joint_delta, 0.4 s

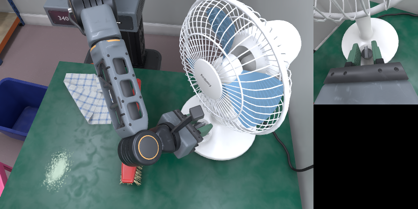R joints -27 87 29 61 91 60, 511 418 817, -60 68 -42, 75 66 1, 30. Torso joints 467. Camera 796 362 1380, -50 -9 -86, -14 99 -2

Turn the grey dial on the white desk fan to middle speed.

R502468569519466482491
